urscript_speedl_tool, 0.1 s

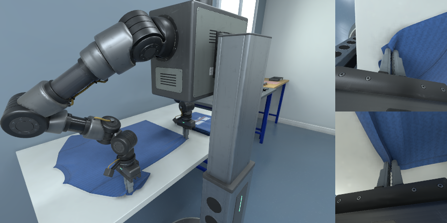R 114 516 993, 0 100 0, -71 0 70, 5. L -156 515 550, 1 100 0, -71 1 70, 5. Base. Camera 531, 0 33 95, 100 1 0

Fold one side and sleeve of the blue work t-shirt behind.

speedl(in_tool([-0.003, 0.003, -0.021, 0.00, 0.00, 0.00]), a=5) # right
rq_move(240) # right
speedl(in_tool([-0.003, 0.003, -0.061, 0.00, 0.00, 0.00]), a=5) # left
rq_move(239) # left
set_base([0.000, 0.000, 0.00])
